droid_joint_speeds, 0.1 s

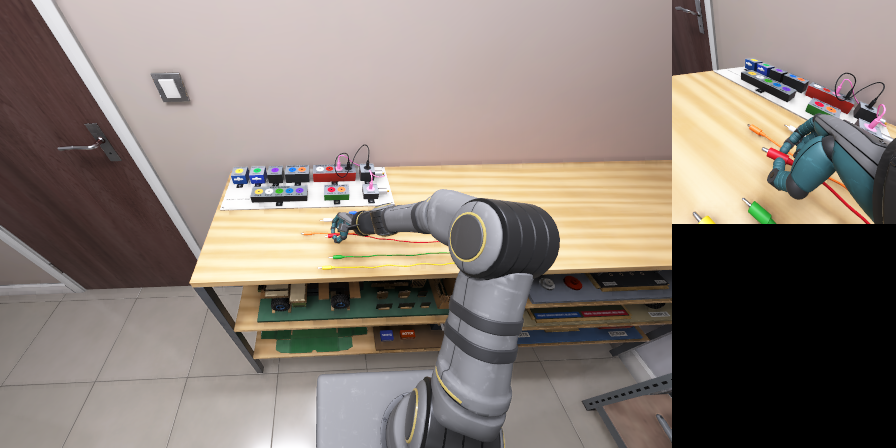R joints 20 30 28 111 71 17 -63, 530 145 47, -7 49 -87, 99 15 0, 2, tips 15 27 90, 16 46 91, 6 37 55. Torso joints 548. Base. Camera 19 156 645, 68 -3 -73, -4 -100 0

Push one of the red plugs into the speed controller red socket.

[-0.17, -0.26, -0.19, -0.07, -0.37, 0.21, 0.54, 1.00, 0.000, 0.000, 0.000, 0.000, 0.000, 0.000, 0.000, 0.000, 0.000, 0.000, 0.000, 0.000, 0.00]
